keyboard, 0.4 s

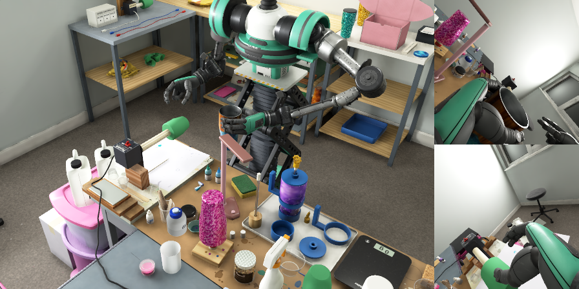R -162 809 1432, -22 42 -88, -97 1 24, 52, tips 15 13 124, 24 80 125, 7 80 125, -10 40 66, -22 39 59. L 45 818 1335, -91 0 41, 41 0 91, 74, tips 18 -1 124, 21 -90 125, 4 -89 125, -13 -90 122, -27 -92 108. Base. Camera 1051, 0 58 81, 100 0 0

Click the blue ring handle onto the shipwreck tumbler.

L> x15 thumb -1 0 0 ring 1 0 -1 little -1 0 0 B -5 68 0.1
